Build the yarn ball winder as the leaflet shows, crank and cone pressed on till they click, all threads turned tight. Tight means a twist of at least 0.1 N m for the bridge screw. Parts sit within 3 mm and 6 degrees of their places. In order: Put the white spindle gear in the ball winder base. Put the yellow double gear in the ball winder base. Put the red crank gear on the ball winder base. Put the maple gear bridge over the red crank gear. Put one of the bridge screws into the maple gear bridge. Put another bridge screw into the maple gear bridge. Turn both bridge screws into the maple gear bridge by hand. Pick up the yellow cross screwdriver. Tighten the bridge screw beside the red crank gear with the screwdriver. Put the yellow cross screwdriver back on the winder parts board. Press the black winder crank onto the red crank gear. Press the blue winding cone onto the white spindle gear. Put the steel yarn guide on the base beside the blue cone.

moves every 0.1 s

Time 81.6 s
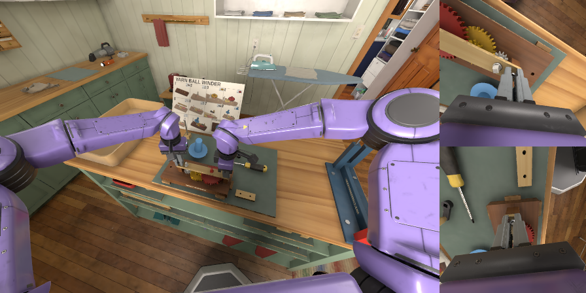C545 R509624333501600502481503402009e579536302 L459624347501600499400501498010e405548286 E494546

R500500500500500500507 L500500500500500500508
hold
hold
L500500500500499500500
R500500500500492500500 L500500500500491500500
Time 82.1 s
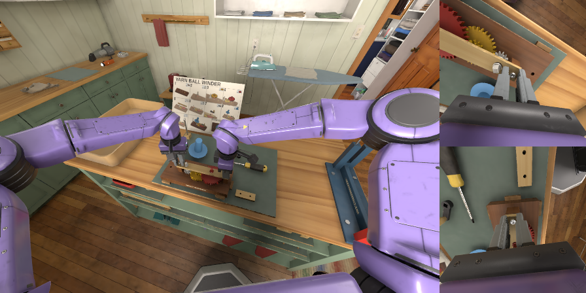C545 R509624333501600502481502402016e579536302 L459624347501600499400501498018e405548285 E494546

R500500500500481500500 L500500500500480500500
R500500500500463500500 L500500500500462500500
R500500500500447500500 L500500500500446500500
R500500500500436500500 L500500500500434500500
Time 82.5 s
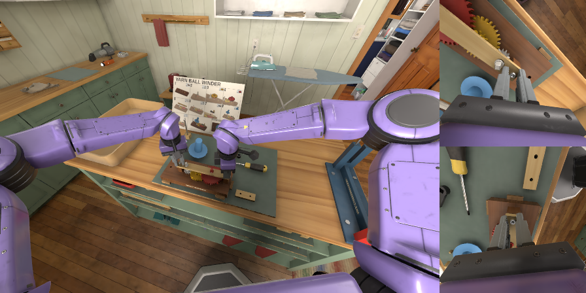C545 R509624333500600503509503400016e580537302 L459624347501600500405501468018e405548285 E494546

R500500500500430500500 L500500500500427500500
R500500500500428500500 L500499500500424500500
R499500500500427500500 L500499500500424500500
R499500500500426500500 L500499500500424500500
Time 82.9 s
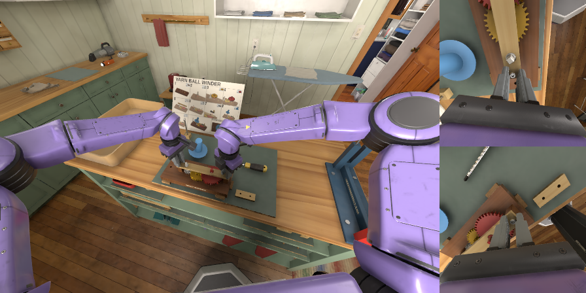C545 R508624333498600502573503431016e582538302 L459624347501600501452501412018e404548285 E494546

R500500500500426500500 L500500500500424500500
R500500499499426500500 L500500500500423500500
R500500499499427500500 L500500500500423500500
R500500500499427500500 L500500500500423500500
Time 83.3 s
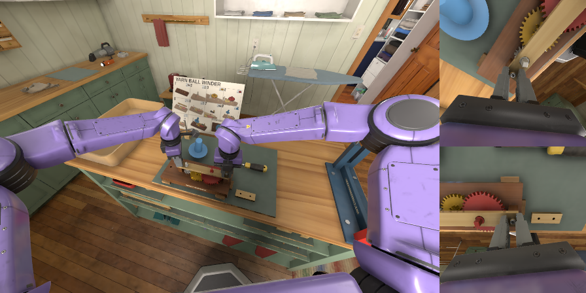C545 R508624333497600500600503500016e583540303 L459624347500600501528501404018e404549285 E494546

R500500500500426500500 L500500500500423500500
R500500499500426500500 L500500500500423500500
R500500499500426500500 L500500500500423500500
R500500499500426500500 L500500500500424501500
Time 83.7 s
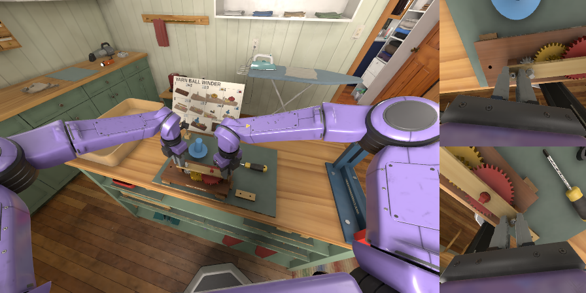C545 R508624332498600498573503569016e583541304 L459624347500600501588501453018e404549286 E494546

R500500500500426500500 L500500500500424501500
R501500500500426500500 L500500500500424500500
R501500500499427500500 L500500500500423500500
R500500500499427500500 L500500499500423500500
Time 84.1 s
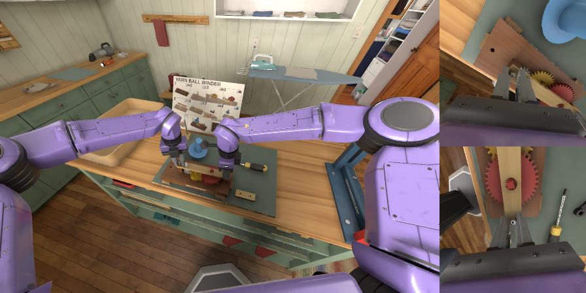C545 R509624332500600498506502600016e582541304 L459624347499600500596501529018e404550286 E494546

R500500500499427500500 L500500499500423500500
R500500500499426500500 L500500499500423500500
R501500500500426500500e496496499 L500500500500424500500
R500500500500426500500 L500500500500424500500
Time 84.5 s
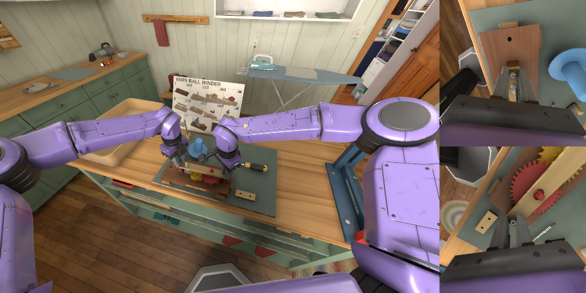C545 R509624332501600498436503577016e581541304 L459624346499600499547501588018e404550286 E494546

R500500500500426500500 L500500500500424500500
R500500500499426499500 L500500500500423500500e500500500
R500500500499427499500 L500500500500424500500
R500500500499435499500 L500499500500432500500
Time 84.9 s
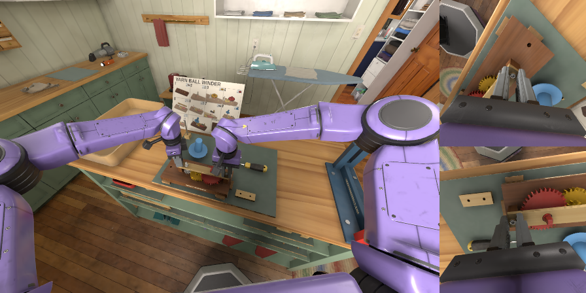C545 R509624333503600500401503511016e581540304 L459624347500600499471501596018e404551286 E494546

R500500500500446500500 L500499500500444500500
R500500500500463500500 L500499500500461500500
hold
hold
